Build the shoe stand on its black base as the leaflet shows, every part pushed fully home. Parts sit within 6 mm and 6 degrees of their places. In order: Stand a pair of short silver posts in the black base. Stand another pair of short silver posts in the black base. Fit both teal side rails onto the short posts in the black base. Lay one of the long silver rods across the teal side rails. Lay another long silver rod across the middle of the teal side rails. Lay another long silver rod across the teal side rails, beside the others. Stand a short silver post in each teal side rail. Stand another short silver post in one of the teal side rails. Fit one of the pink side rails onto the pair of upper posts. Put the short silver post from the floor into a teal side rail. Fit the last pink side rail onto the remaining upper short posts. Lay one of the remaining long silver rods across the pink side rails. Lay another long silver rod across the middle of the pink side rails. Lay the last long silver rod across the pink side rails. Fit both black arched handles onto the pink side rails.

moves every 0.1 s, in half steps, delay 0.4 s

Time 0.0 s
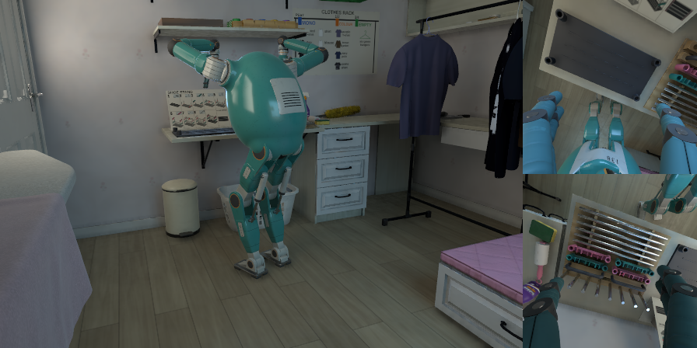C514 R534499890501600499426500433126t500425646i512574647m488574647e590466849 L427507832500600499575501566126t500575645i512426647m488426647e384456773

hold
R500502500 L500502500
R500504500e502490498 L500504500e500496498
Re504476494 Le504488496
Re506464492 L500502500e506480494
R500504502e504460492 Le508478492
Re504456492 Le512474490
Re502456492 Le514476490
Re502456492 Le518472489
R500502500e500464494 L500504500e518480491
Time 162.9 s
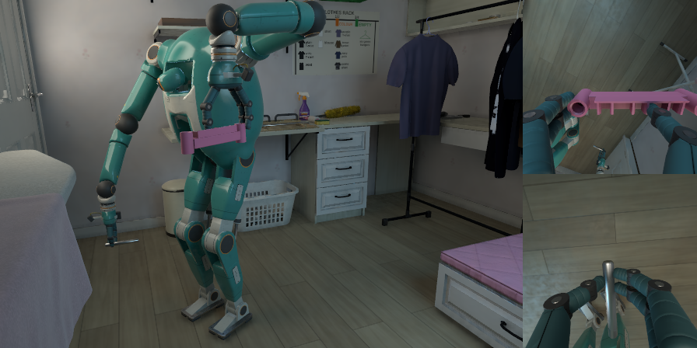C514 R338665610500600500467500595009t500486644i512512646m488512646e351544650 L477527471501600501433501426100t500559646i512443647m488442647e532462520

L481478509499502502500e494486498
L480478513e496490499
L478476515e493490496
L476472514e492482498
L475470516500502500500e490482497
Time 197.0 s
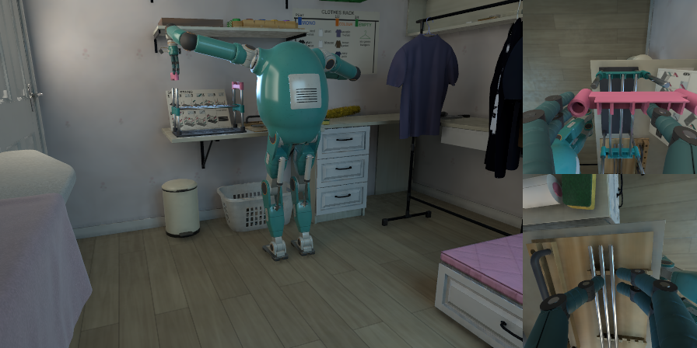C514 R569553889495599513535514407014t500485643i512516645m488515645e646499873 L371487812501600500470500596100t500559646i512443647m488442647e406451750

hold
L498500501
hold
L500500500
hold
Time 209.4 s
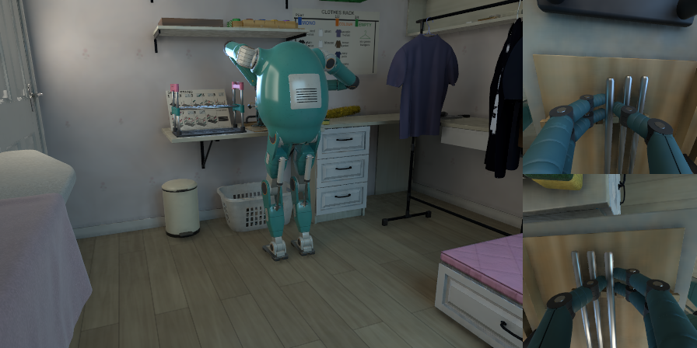C514 R568567891495599513536514408005t500488645i512511646m488511646e645506871 L492567863495599513466486593005t500511644i512489646m488489646e450449853

R495396505 L499396504
R495392505 L498392507
R493394504e488438526 L496394507500500500500
R488394503e484422527 L493394504
R482394501e480416526 L486396502
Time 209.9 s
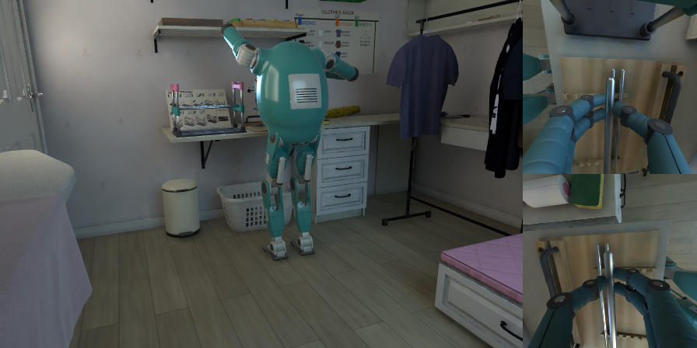C514 R568539892495599514535514407005t500488645i512511646m488511647e644492877 L491539864495599513466486593005t500511644i512489646m488489646e448425841

R470396495e467426531 L473398499
R454404489e453426535 L459404492
R436416484e438420539 L441416486
R424424478499500502500e423422537 L429426481
R412444471e413436537 L417444474
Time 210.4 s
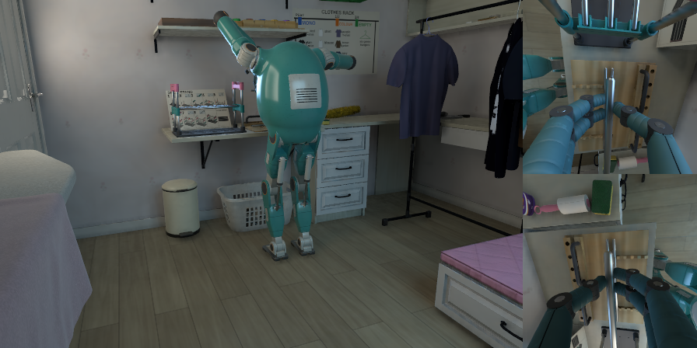C514 R564511892495599514535515408005t500488645i512511646m488511647e639472884 L488511865495599513467486593005t500511644i512489646m488489646e438412822

R403456469e399444534 L408456470
R396472467e394450530 L403474467e429550417
R393484464e392454520 L400484464e433562418
R393494464e389468516 L397494463501498502500
R393498464 L397498463
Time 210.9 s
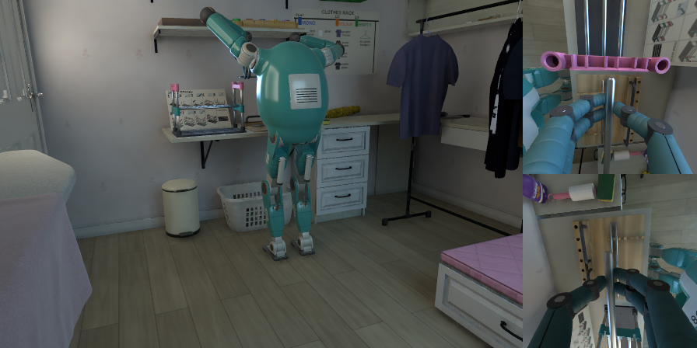C514 R545493886496599514535514407005t500488645i512511646m488511647e618454894 L468493858496599513467486593005t500511644i512489646m488489646e421414798

R395504461 L397504463
R393500462 L397504463
R393502464 L399506462
R395504463 L399504462
R395504463 L397504463
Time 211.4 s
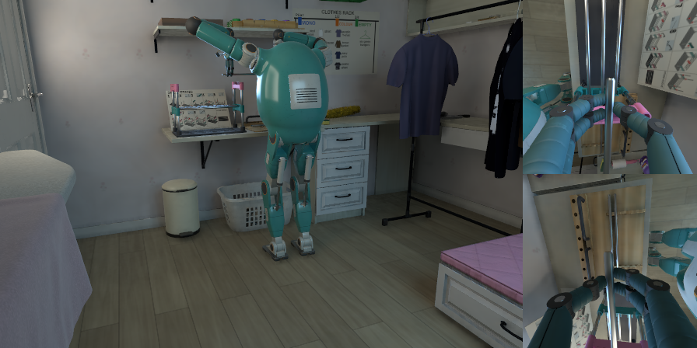C514 R518491876496599513535514407005t500488645i512511646m488511647e588446898 L441490849496599514467486593005t500511644i512489646m488489646e407432775

R395504463 L397504461499498502500
R393504464 L397504461
R394504465 L397506463
R395506469 L396508467
R395508476 L396510473
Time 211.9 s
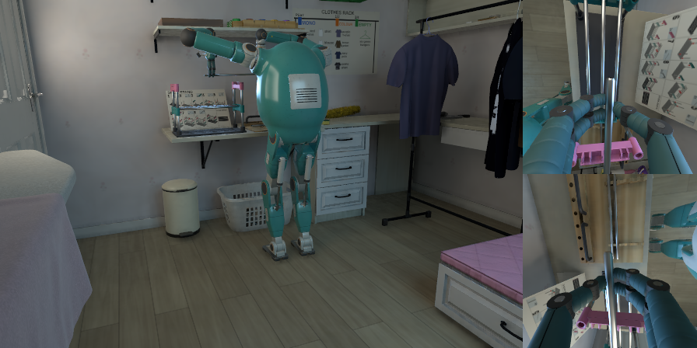C514 R490491866496599513535514407005t500488645i512511646m488511647e560444891 L414491838496599514466486593005t500511644i512489646m488489646e404447758

R393510486 L394512482
R396514496 L397516492497500503500
R412520512 L411522509
R435522527 L432524526
R462516530 L459518527
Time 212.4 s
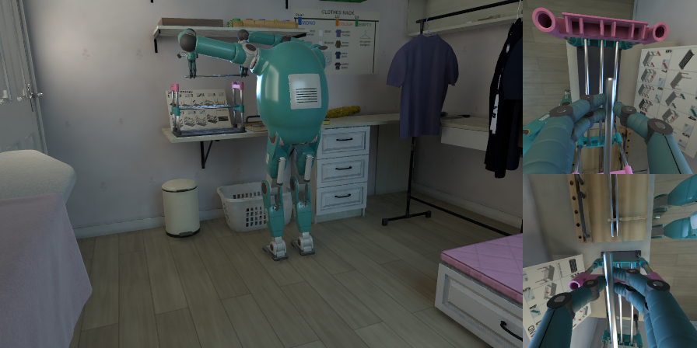C514 R462493859496599513535514407005t500488645i512511646m488511647e535444876 L386493831496599514466485593005t500511644i512489646m488489646e405452752

R485510522 L480512520
R497504511 L494506510
R499502504
L498502499
hold
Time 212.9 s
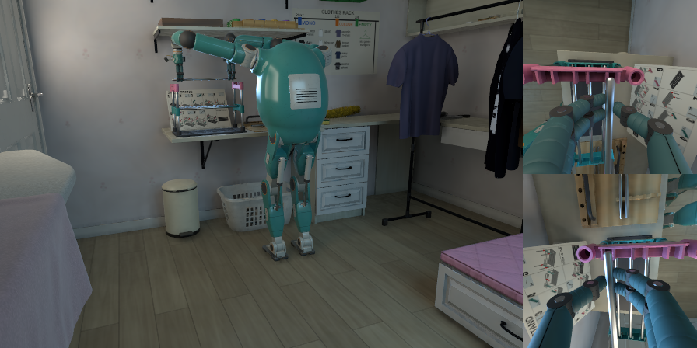C514 R447498864496599513535514407005t500488645i512511646m488511647e524449864 L371497836496599513467486593005t500511644i512488646m488489646e403447760

hold
hold
hold
hold
hold
R499506498 L496508501
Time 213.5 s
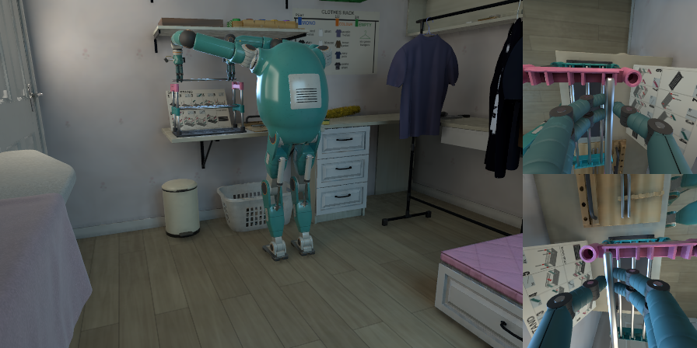C514 R447498864495599513535514408005t500488645i512511646m488511647e524449864 L371498836495599513466486593005t500511644i512488646m488489646e403447761

R499514496t500524487m500478489 L496514501
R499520498 L496520499
R500522500 L498522499
R500522500 L498522499
R499520498 L496522499t500477487i500521490m500520490
R498518499 L495520497
R496516499 L493516498
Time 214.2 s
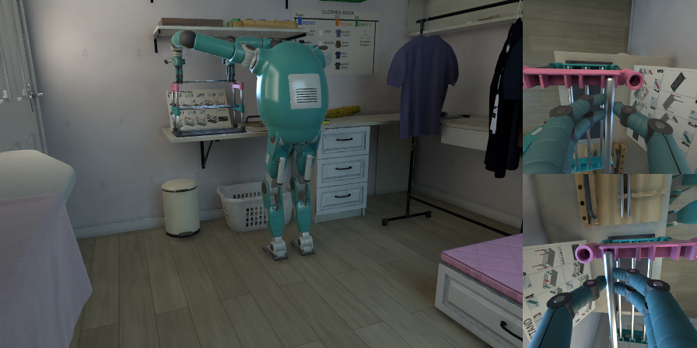C514 R446502864495599513535514408005t500488645i512511646m488511647e524451865 L371501836495599513466487593005t500511644i512489646m488489646e403447761

R496510499 L493510498
hold
hold
R500502500t500519491i500485494m500483492 L498504499500500500500t500482491i500516493m500515493
R500500500t500507497i500495498m500494498 L498500499t500494497i500506498m500505498
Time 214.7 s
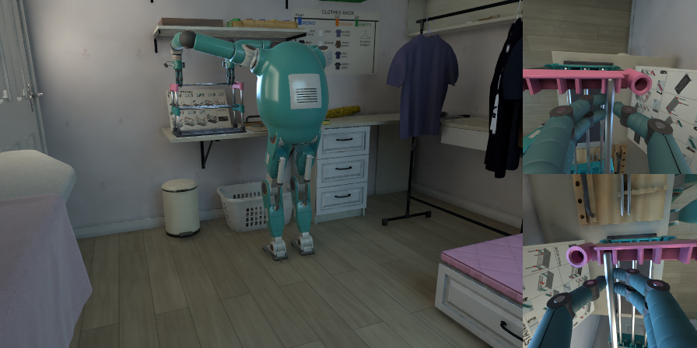C514 R446505863495599513535514407005t500488645i512511646m488511646e523453865 L370505836495599513466486593005t500511644i512489646m488489646e403448761

R500498500t500499500i500501500m500501500 L498498499t500501500i500499500m500499500
R500494500t500498500i500502500m500502500 L500494500t500502500i500498500m500498500
R500486500t500497500i500503500m500503500 L500482500t500502500i500497500m500497500
R501474498t500496500i500504500m500504500 L499470498t500503500i500496500m500496500
R504458491t500495500i500505500m500506500 L506464484t500505500i500495500m500495500
R508446482m500504500 L515464469
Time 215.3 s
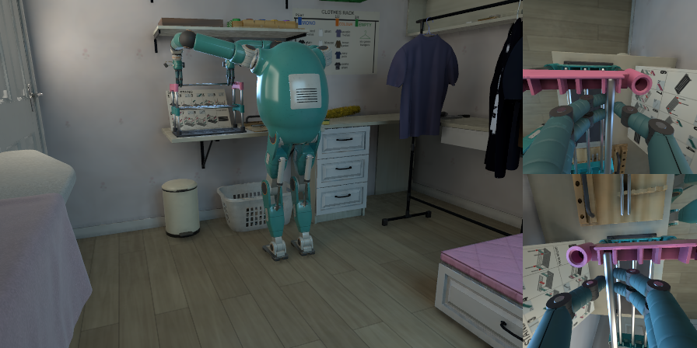C514 R446505863495599513535514407009t500487645i512512646m488513647e523453865 L370505836495599513466486593009t500513645i512487647m488488646e403448760

R515446469 L529476459
R523458461 L544490462t500502501
R539480473t500499500i500501500 L568496484500500500500
R551500491 L589496508
R568518509 L600496526e499502502
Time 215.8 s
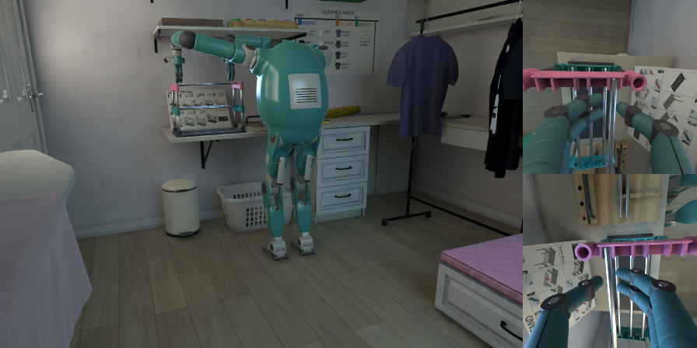C514 R447495861495599514535514407020t500481645i512518646m488518647e524446863 L372497832495599513466486593019t500518645i512482647m488482646e404450754

R579528519 L604496535e494496516
R581536526 L605494539
R582538528 L605494539501500498500
R582540528 L603496539
R580540529 L604496541
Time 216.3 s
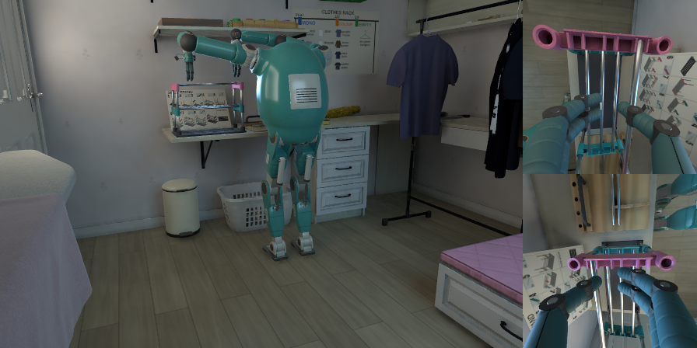C514 R461493858495599514535515408022t500480645i512519646m488519647e536444877 L393495831494599513466486593022t500520646i512481647m488482646e405452752

R578542531 L604494541
R578540531 L603494539
R580540531 L603494539e510450578
R580540531 L605496539e517444582
R580540531 L605496539e525444587
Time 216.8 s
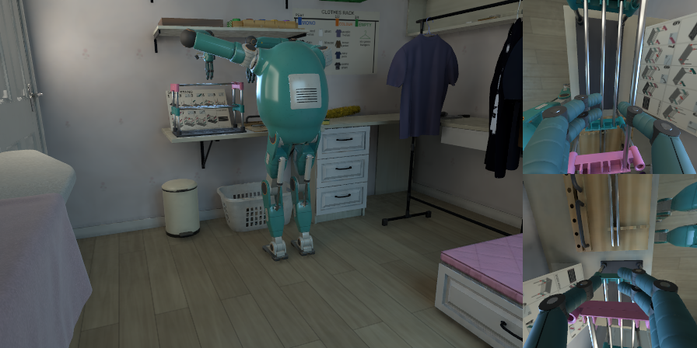C514 R483504865495599514535515408022t500480645i512519646m488519647e556450892 L422494842494599513466485593022t500520646i512481647m488482646e404443765

R580540531 L603496539e534446590
R580540531 L603502539e541450593
R580540531 L603510539e547456595
R578538531 L601520540e551464594
R580540531 L596534537499500498500e559476598
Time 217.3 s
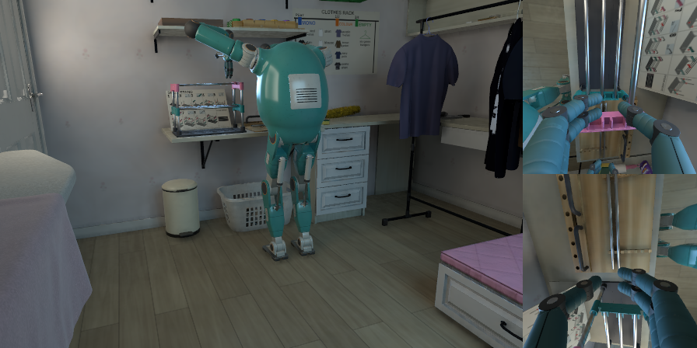C514 R505514874495599513535514407022t500480645i512519646m488519647e578456899 L450493852494599513466485593022t500520646i512481647m488482646e409428788

R580542531 L587556533e558488595
R580540531 L576568532501500498500
R580546529 L558586524
R576542530502500499500 L542594518
R573548528 L526604512
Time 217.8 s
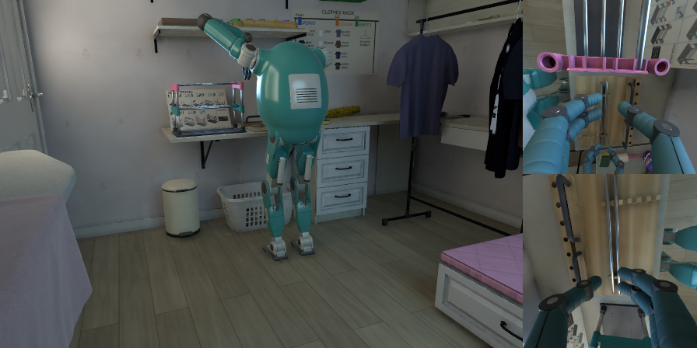C514 R527525882495599513535514407022t500480645i512519646m488519647e603462900 L477498863494599513466486593022t500520646i512481647m488482646e425419815

R573552528 L512608507e521548559
R572558529 L503610503e518554553
R567562526 L499610502e515562550
R559572522499500498500 L499612502e513572548
R549572520 L499606502e513572542
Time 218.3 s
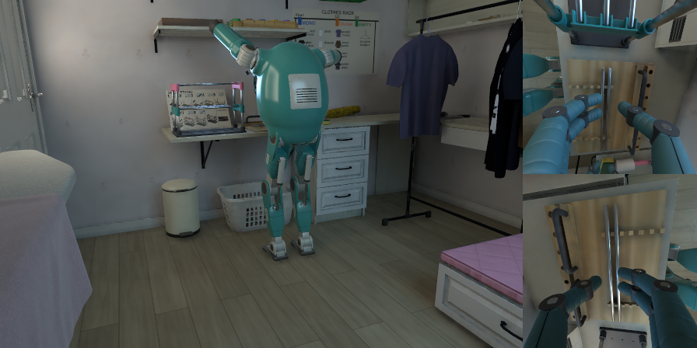C514 R548538890494599513535514407022t500480645i512519646m488519647e626468893 L489524868494599513466486593022t500520646i512481647m488482646e435429835

R535570514 L498598501e511570534
R520560507 L498582501e509564527
R509542502502500499500 L499556502e506544515
R504526499 L500532500e503526510
R501510502 L500512500e501510502
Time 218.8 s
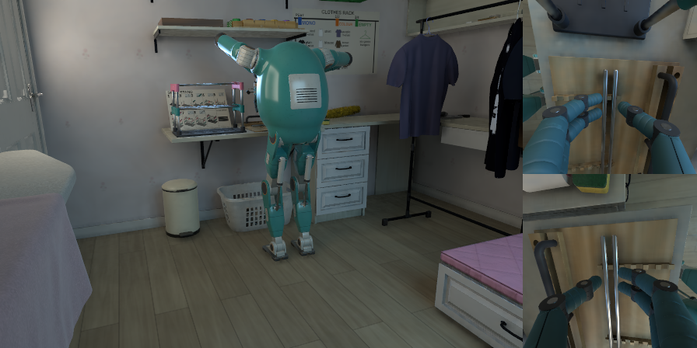C514 R563556896495599512535513407022t500480645i512519646m488519647e637473886 L489553869495599513466486593022t500520646i512481647m488482646e439448848

Le498504501
hold
L499502498
hold
hold
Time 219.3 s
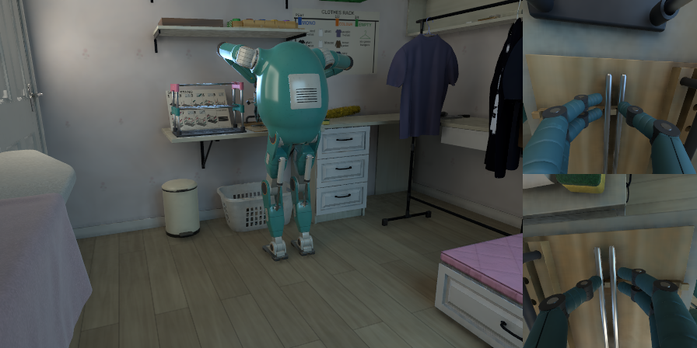C514 R565564897495599513535514407022t500480645i512519646m488519647e637477886 L489564869495599514466485593022t500520646i512481647m488482646e440454850

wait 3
R501520498500498500500t500501500i500499500m500498499 L501516502498498499500t500497499i500502499m500501500
R503538497t500508497i500494498m500493497 L503532503t500492497i500506498m500505499
R501540498t500502500i500499500m500498500 L502538501t500497499i500502500m500501500
R500532500t500508497i500493498m500493498 L501530502t500492497i500506498m500505498
R500524500t500499502i500500501m500501501 L500522500t500500501i500500501m500501500
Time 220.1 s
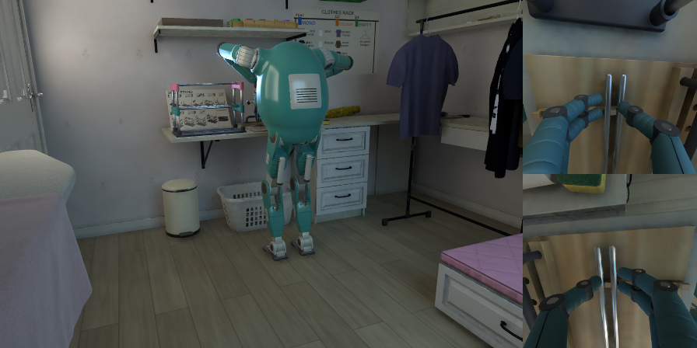C514 R565565897495599513535514408022t500480645i512519646m488519647e637478886 L489564869495599514465485593022t500520646i512481647m488482646e440455850

R500516500t500504499i500497499m500497499 L501516498t500495499i500504499m500505499e505508505
Rt500497502i500502501m500503501 L500508500t500505502i500498501m500498501
Rt500497501 Li500498501m500498501
Rm500503501 Lt500505502i500497501
Rt500497501
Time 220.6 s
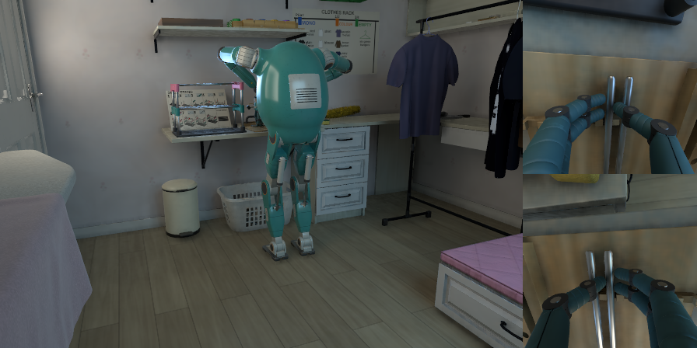C514 R565573896495599513536514408011t500486644i512514646m488513645e636483886 L490573869495599512464487593010t500513644i512486646m488486645e441462852

Rt500502501i500497501m500497501 Lt500498501i500504500m500503500
Rt500503501i500496501 Lt500496500m500504500
Rt500504500i500495500m500495500 Lt500496500i500505500
Rt500505500i500494500m500494500 Lt500500501i500505500m500504500
Rt500502499i500498499m500498499 Lt500495498i500504498m500503499
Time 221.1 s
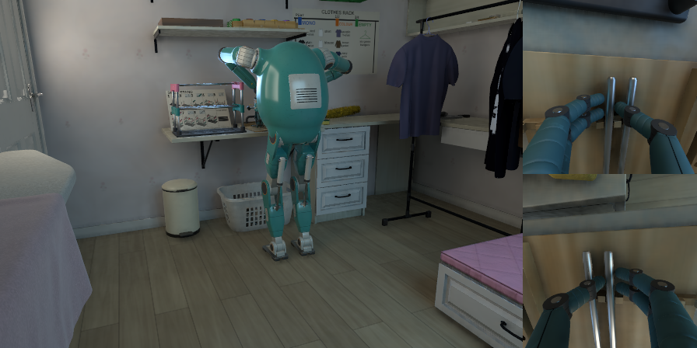C514 R565574896495599513536514408014t500484645i512516646m488516646e636483886 L490573869495599513465487593014t500515645i512484646m488484646e441462852

Rt500511495i500491496m500492496 Lt500485493i500511495m500510496
Rt500521489i500484492m500484492 Lt500475486i500517491m500517492
Rt500527484i500478489m500479490 Lt500474485i500519491m500519491
Rt500526485i500479490 Li500520491m500519491
Li500520490
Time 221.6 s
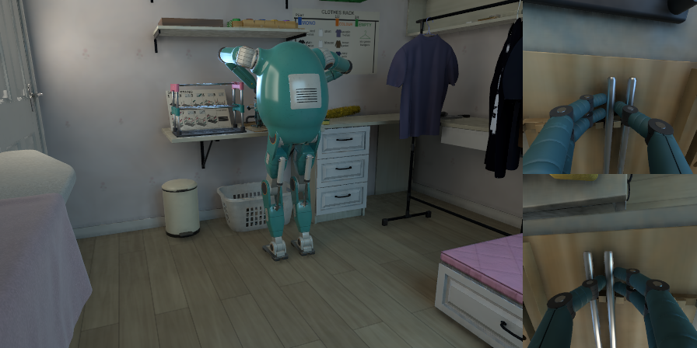C514 R565574896495599513536514408009t500486646i512512647m488512647e636483886 L490573869495599513465487593009t500513646i512488647m488488646e441462852

hold
hold
R500484500 L500484500
R500464500 L500464500
R499436498 L500436500
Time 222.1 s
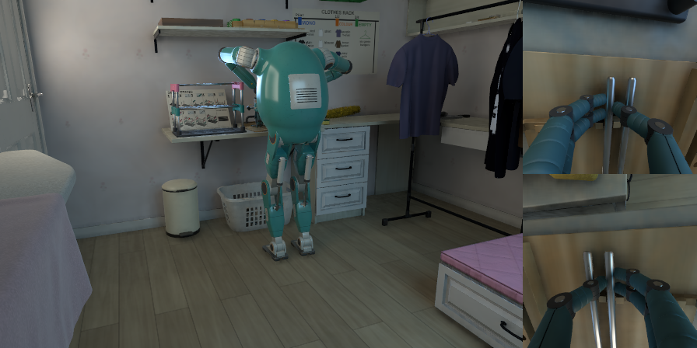C514 R565574897495599513536514408005t500489645i512511646m488511646e636483886 L490573870495599513465487593006t500511644i512488646m488488646e441462852

R499416496e511444495 L501416498e493428479
R499398496 L501400498e492416471
R501392496 L501392498500502500500e489416464
R499390496498500501500 L501390498e487420458
R499390496 L501390498e486428454
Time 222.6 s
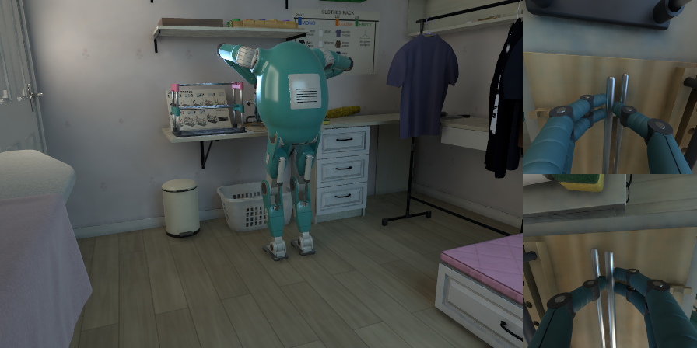C514 R565561896495599513536514408005t500489645i512511646m488511646e638475885 L489561869495599513464486592006t500511644i512488646m488488646e440451849

R499388496 L501388498e486430448
R497390495 L499390496
R488390493 L493390496
R479394489498502501500 L483394492
R463398485 L468398488
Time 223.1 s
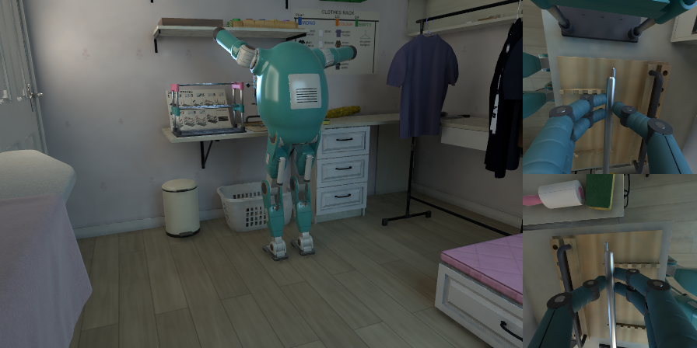C514 R566532896495599513536514408005t500489645i512511646m488511646e642458880 L490531868495599513465486593006t500511644i512488646m488488646e436430837

R447406479499500502500 L452406481
R428420471e433466538 L433420474e450486412
R415434468e415464545 L420434469e445496407
R404450465e399470547 L409450466
R395464463e387474544 L402466463
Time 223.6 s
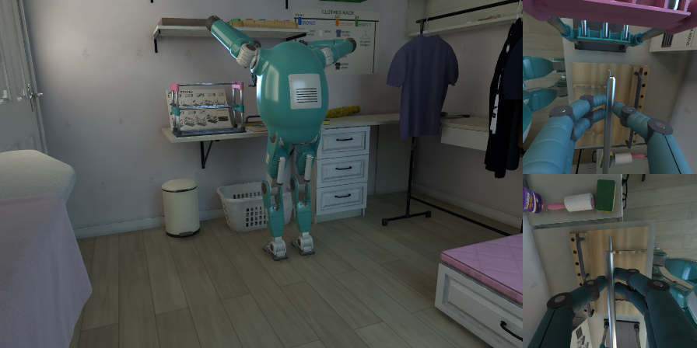C514 R559503892495599513535514408005t500489645i512511646m488511646e637449881 L483503865495599513465486593006t500511644i512488646m488488646e427420818

R391482462e381478537 L398482464
R391492460e379482527 L395492463
R391498460e378486517 L395498463t500476487i500521490m500520490
R389502461e380488508 L395502461
R389504461499500502500e380492500 L393506462
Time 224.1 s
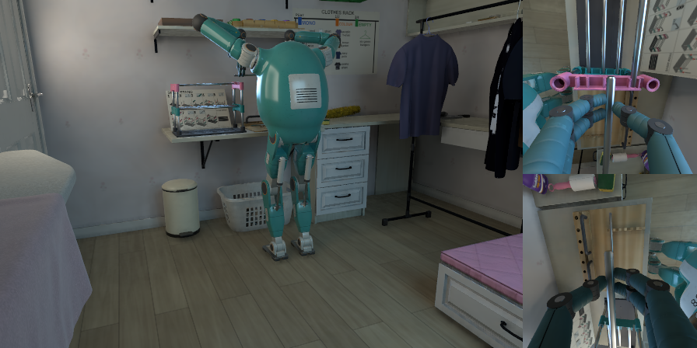C514 R535491883496599513536514408005t500489645i512511646m488511646e610441892 L459491855496599513466487593006t500511644i512488646m488488646e412425792

R389504461e384492491 L393506462
R389504463 L395504461
R391502462 L395504461499498502500
R391504460 L395504461
R391506460 L392504460
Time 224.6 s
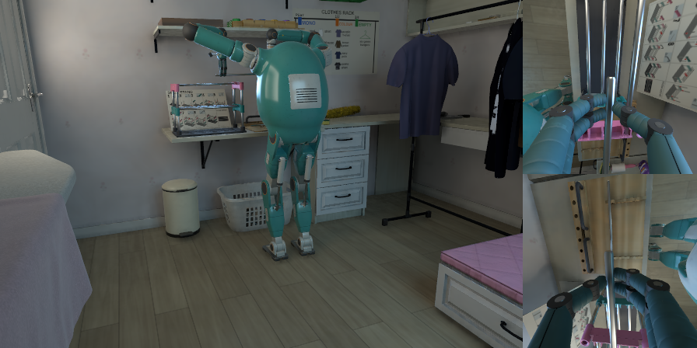C514 R507491872496599513536514408005t500489645i512511646m488511646e579437894 L430491845497599513466487593006t500511644i512489646m488488646e404440769

R391504462 L392506460
R391504462 L395506461
R393506462 L394506459
R395508463 L397508461
R408516470 L407516466e501516487
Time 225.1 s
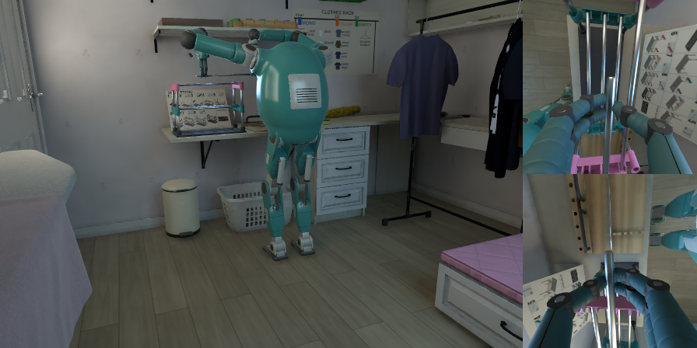C514 R478492862496599513536514408005t500489645i512511646m488512646e550437884 L402491834496599513465487593006t500511644i512489646m488488646e405450754

R424524478 L424524476e499512496
R454526489t500524487i500479490m500479490 L453526487499500502500
R481522497 L481526497
R494510502 L496514501
hold
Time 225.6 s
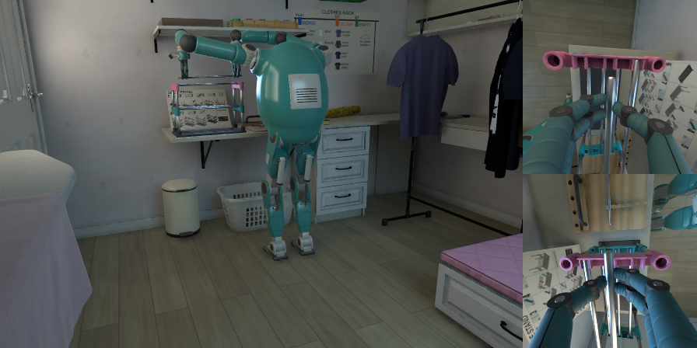C514 R453495853496599513536514408005t500489645i512511646m488512646e528441866 L377494825497599513465486593006t500511644i512489646m488489646e405454750

hold
R500502500
hold
L500502500
hold
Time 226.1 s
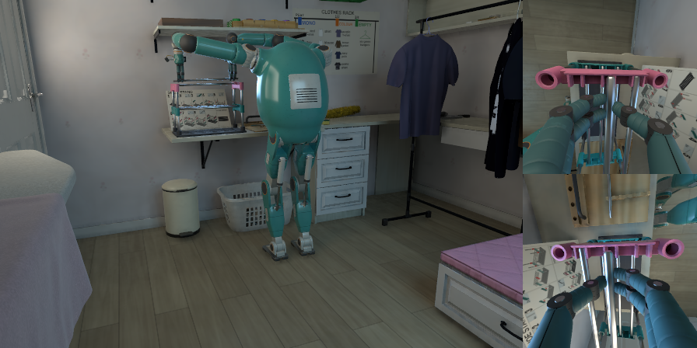C514 R450498852495599513536514408005t500489645i512511646m488512646e526443864 L375497825496599513466486593006t500511644i512488646m488489646e405454750

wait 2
R501506502 L502508499
R503512503 L502514501
R502518501 L502520501
R501520502 L500522500
R498522501 L499524498t500477488
R498520499 L498522499
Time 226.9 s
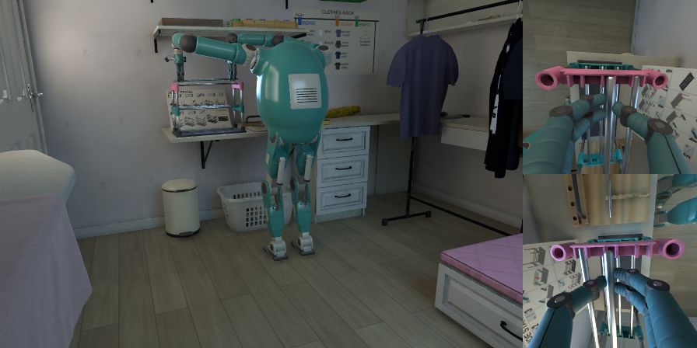C514 R451499853495599513536514408005t500489645i512511646m488512646e526444865 L375498825496599513466486593006t500511644i512488646m488489646e405454750

R495520497 L495520497
R495518497 L495518497
R496512499 L496512499
hold
hold
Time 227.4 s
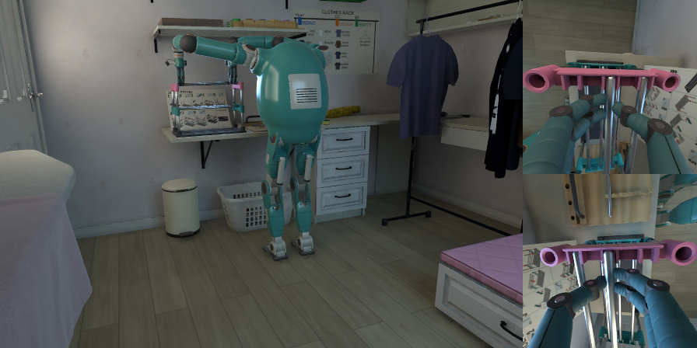C514 R451504853495599513536514408005t500489645i512511646m488512646e526446866 L375504825496599513466487593006t500511644i512489646m488489646e406454749

R496502501t500513495i500489496m500489496 L498508499500500500500t500488495i500511496m500510496
R498498501t500500501i500499500m500499500 L498504499t500499500i500501500m500501500
Rt500499500i500501500m500501500 L498502499t500501500i500499500m500499500
R498496501t500498499i500503500m500503500 L500496500t500502500i500497500m500497500
R500488500t500497499i500504500m500504500 L500486500t500503500i500496500m500496500
R502476499t500495500i500506500m500506500 L500474500t500505500i500495500m500495500
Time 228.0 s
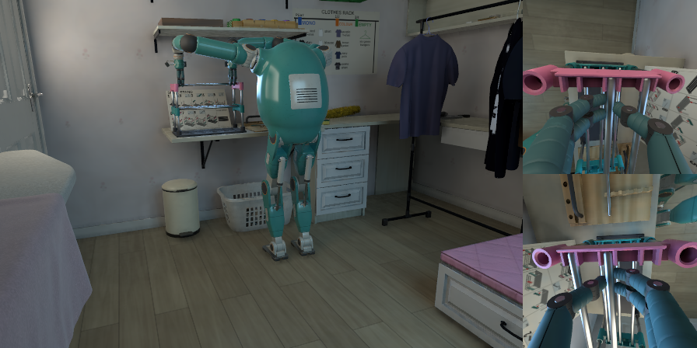C514 R450506852495599513535514408006t500488645i512511646m488512646e526447866 L375504825496599513466486593006t500512645i512489646m488489646e406454749

R504460501t500495501 L504464499t500505500
R509448504m500503500 L512460499i500497500m500497501
R521452509t500498500 L530472505t500502500
R535466516 L552490516
R549486522 L573498528
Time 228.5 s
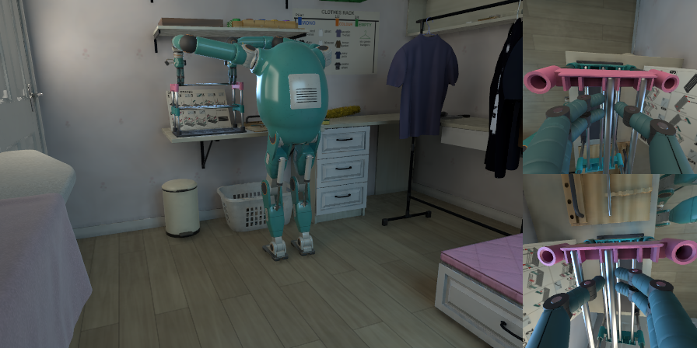C514 R450502852495599513535514408017t500483645i512517647m488517647e526444865 L375500825496599513466486593016t500517645i512483646m488484646e406454749

R563502529 L590496535
R570520531 L597494539
R570530531 L601496540
R570540531 L601498540
R568544532 L599496538
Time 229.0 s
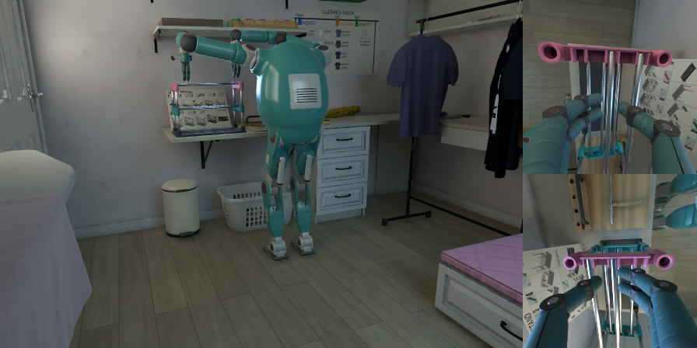C514 R459493856494599513535514408021t500480645i512519647m488519647e536439874 L388495829495599513466486593021t500520645i512481646m488481647e405452750

R568546532 L601496538
R566548530 L601496538
R566550530 L601496540e502456565
R566548530 L601496540e510444572
R566548530 L601494538e518442576
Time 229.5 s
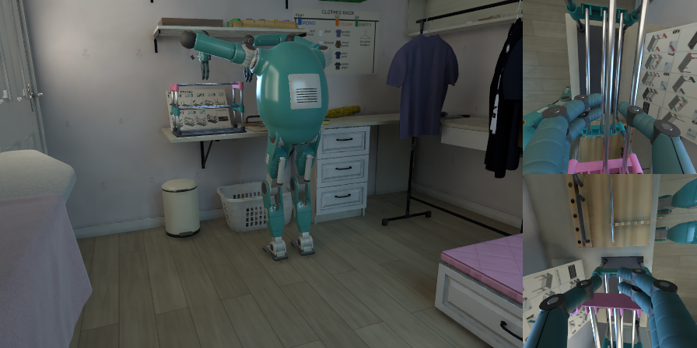C514 R479502865494599513535514408021t500480645i512519647m488519647e553443888 L415494839494599513466486593021t500520645i512481646m488481647e404445761

R565550529499500498500 L601496538
R565550529 L601498538
R566548530 L601500540
R568548530 L599508540e545456594
R568548530 L597516541e553460594
